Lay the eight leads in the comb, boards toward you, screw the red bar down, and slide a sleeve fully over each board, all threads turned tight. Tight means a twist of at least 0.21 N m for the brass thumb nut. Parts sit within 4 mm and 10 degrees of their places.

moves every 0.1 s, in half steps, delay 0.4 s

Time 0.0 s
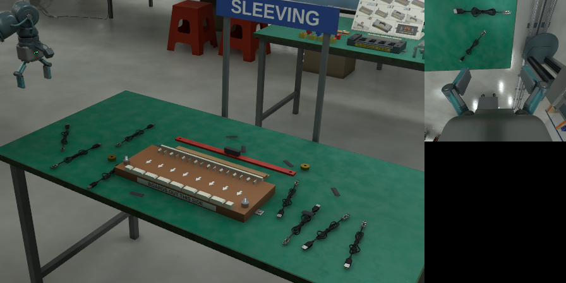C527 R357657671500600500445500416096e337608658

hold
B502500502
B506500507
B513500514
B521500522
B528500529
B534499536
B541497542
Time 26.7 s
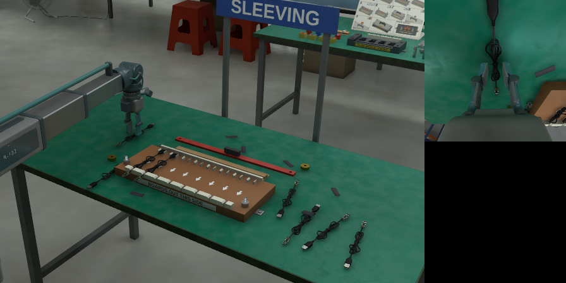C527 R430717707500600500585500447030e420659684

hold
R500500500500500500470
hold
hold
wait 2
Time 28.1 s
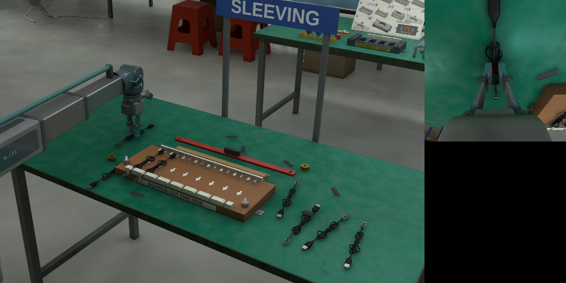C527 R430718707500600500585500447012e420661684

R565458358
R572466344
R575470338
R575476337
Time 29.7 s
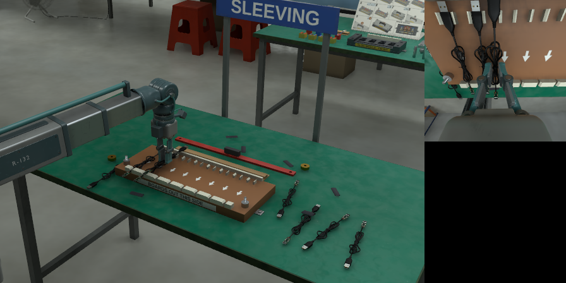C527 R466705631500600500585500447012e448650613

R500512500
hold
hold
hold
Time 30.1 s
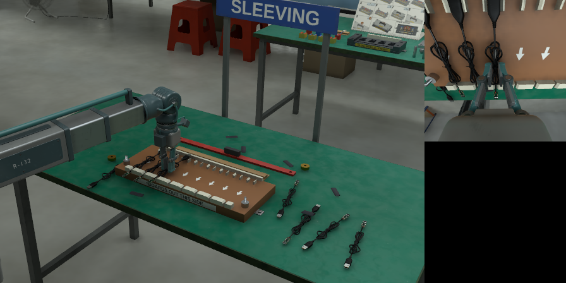C527 R468710627500600500585500447012e450654610

hold
hold
hold
R500502500500500500521
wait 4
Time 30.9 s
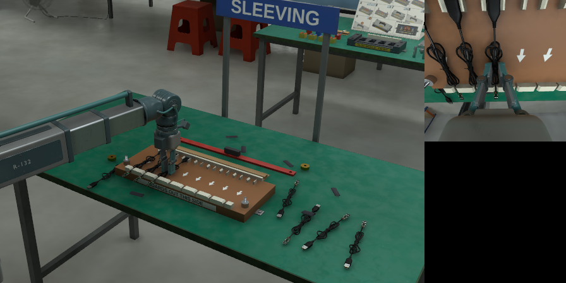C527 R468711627500600500585500447012e450655610

hold
R500494500
R500482500
R496472500500506500500
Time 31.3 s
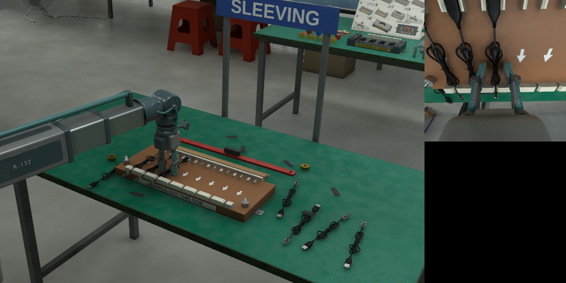C527 R468712627500600500585500447034e450655610

R487468498500520500500
R468472498500546500500
R447476494500578500500
R424484492500606500500
R410492489500628500500
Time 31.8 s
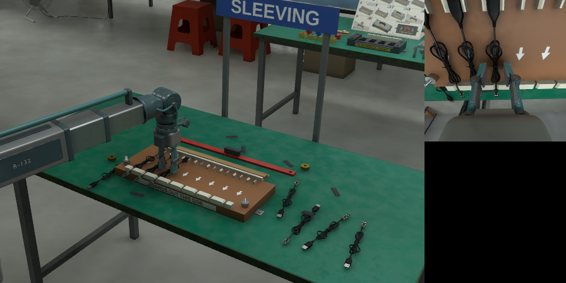C527 R468709627500600500584500445034e450654610

R403496488502640501500
R401498489502646501500
R399500488502648501500
R399500488500650500500
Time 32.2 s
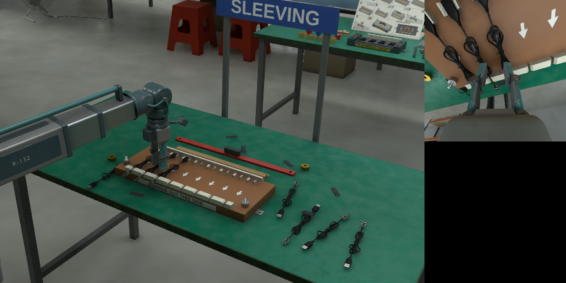C527 R460705626500600500555500416034e443650609

R399500488499650502500
R399500488502650501500
R399500488502650501500
R399500488502650501500
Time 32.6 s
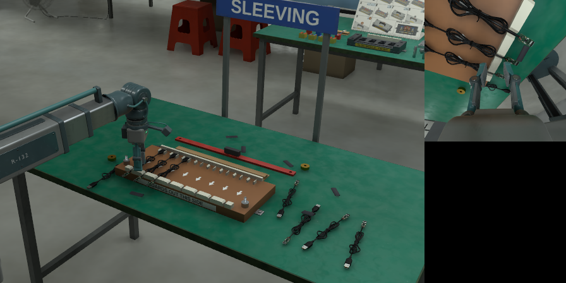C527 R444705624500600500480500402034e429650606

R401504489501646503500
R405508489499640502500
R418518491499620502500
R439528492500592500500
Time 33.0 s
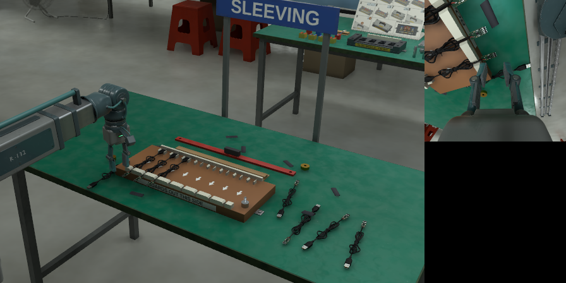C527 R428705622501600500415501447034e415650602

R461530494500562500500
hold
hold
hold
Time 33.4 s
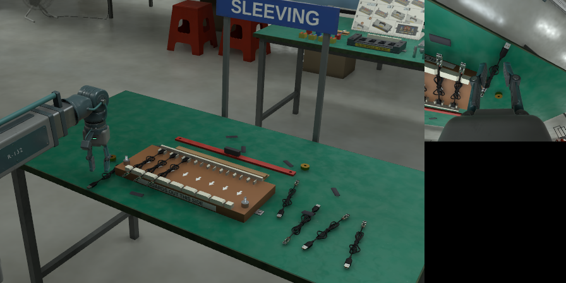C527 R414707620500600500401500516034e401651600

hold
hold
hold
hold
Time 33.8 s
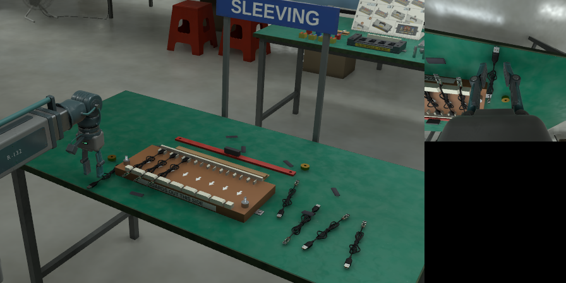C527 R410710620500600500407500536034e397654599

R497508496
R495518491
R493534488
R494544486
R496546489
R498536495
R499522497
hold
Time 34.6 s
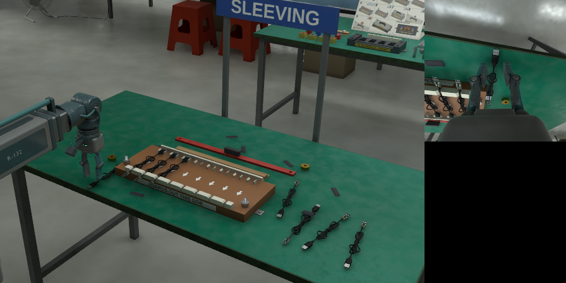C527 R409712619500600500407500536034e397656598

R500504500
hold
hold
hold
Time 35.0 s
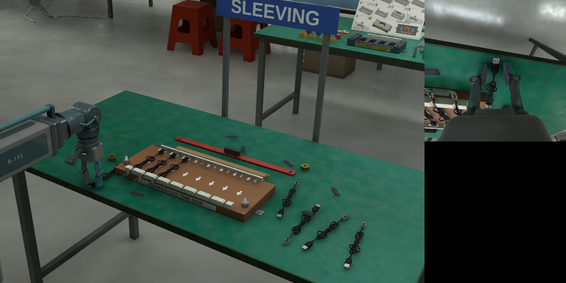C527 R409718618500600500407500536034e396661596

R500500500500500500475
hold
hold
hold
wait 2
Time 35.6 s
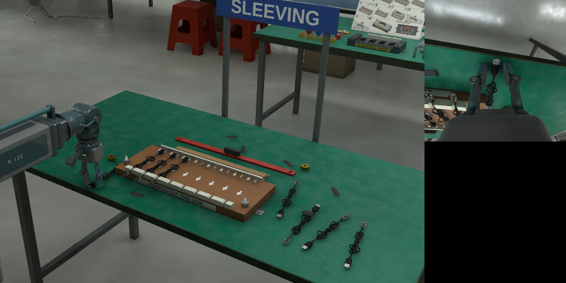C527 R409719618500600500407500536034e396661596

hold
hold
hold
R498500499
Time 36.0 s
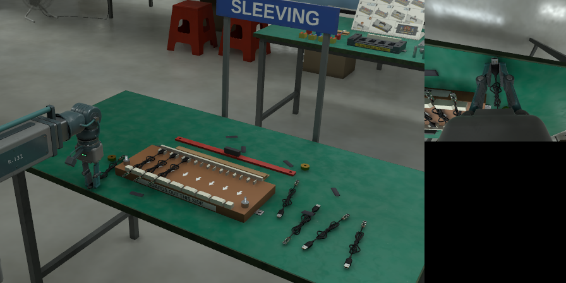C527 R409719618500600500407500536015e396661596

R496498498500498500500
R495498497
R495498497500496500500
R495498497
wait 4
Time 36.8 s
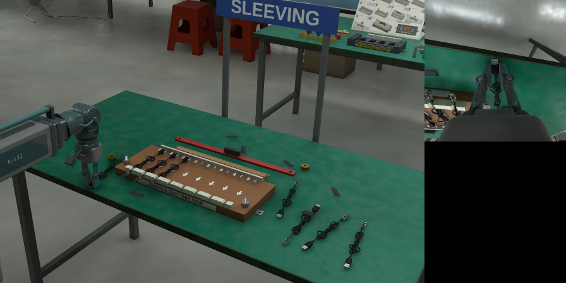C527 R408719617500600500406500535015e395661596

hold
hold
R500500500500500500515
hold
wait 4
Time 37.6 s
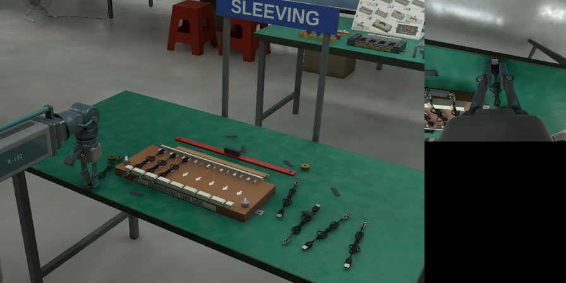C527 R408719617500600500406500534015e395661596

R500492500
R500480500
R504468506
R506464519
R515468543
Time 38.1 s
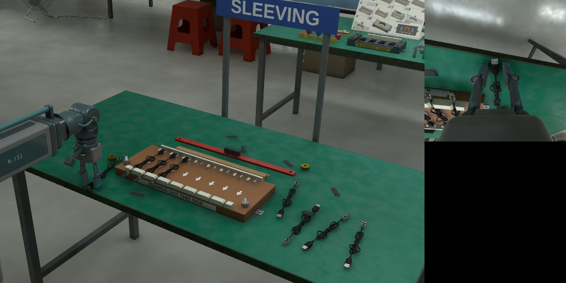C527 R408719617500600500406500534030e395661596

R524474574500498500500
R532480598
R536486613500496500500
R536490604
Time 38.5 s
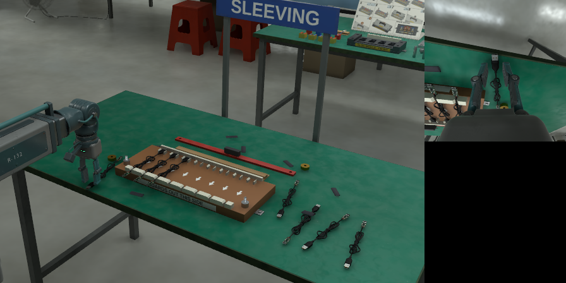C527 R408715618500600500406500534030e395658596

R528492583
R518496554
R508498529
hold
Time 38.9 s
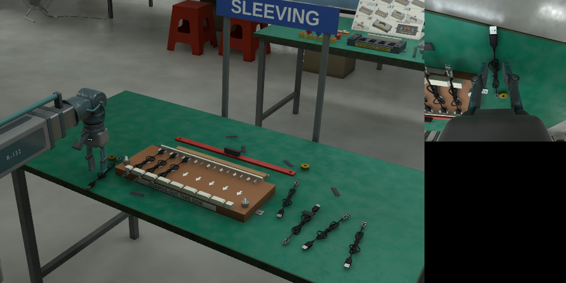C527 R412711631500600500406500533030e400655609

hold
hold
hold
hold
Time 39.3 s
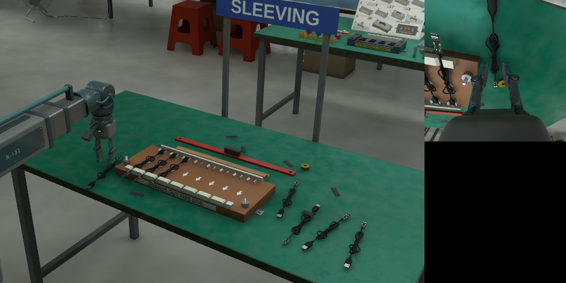C527 R416710642500600499405500532030e404654620

hold
R500506496500500500496
R499516488
R499532484
R497546483
R499546488
R498538495
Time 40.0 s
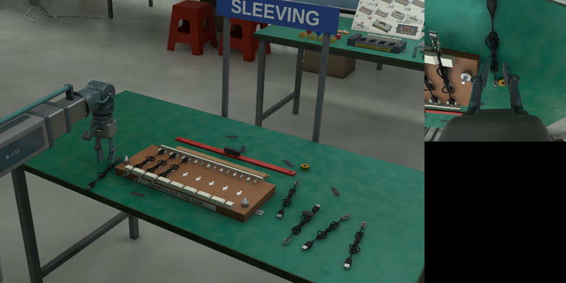C527 R416710642500600500405500532030e404654620

hold
hold
R500504500
hold
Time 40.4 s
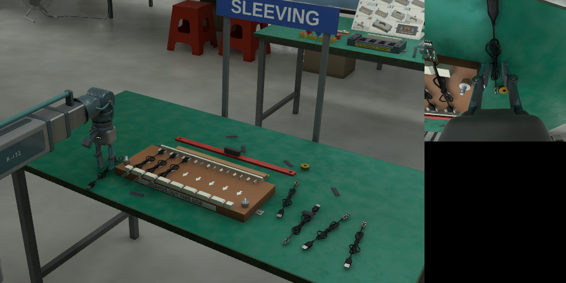C527 R416716640500600500405500532026e404659618

hold
hold
R500500500502500501474
hold
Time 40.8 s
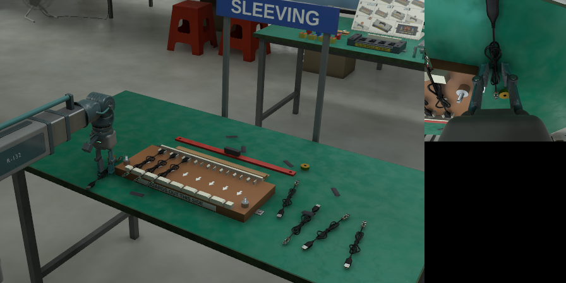C527 R416719640500600500405500532026e404661618

hold
hold
hold
hold
R500496500
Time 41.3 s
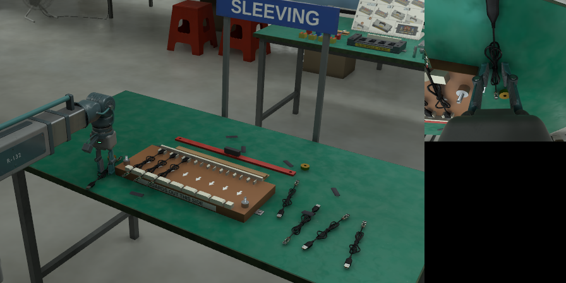C527 R416719639500600500405500532024e404661618

R500484500
R503466499
R511436496500488500500
R522414491498470499500
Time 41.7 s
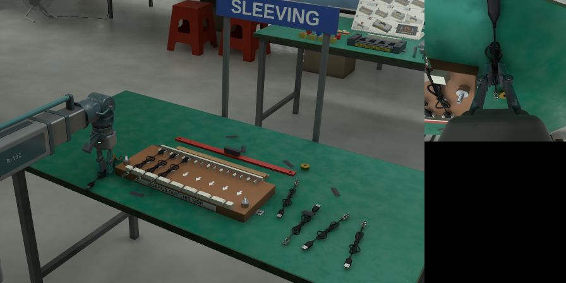C527 R416719639500600500405500532013e404661617

R545414484498438499500
R569430478498410499500
R589456472500382500500
R602478470500366500500
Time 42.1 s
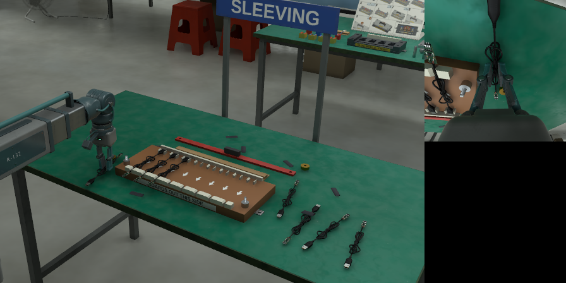C527 R416715639500600501405500531012e404658617

R605492467500358500500
R608498466500354500500
R609500464501352498500
R611500465499352497500
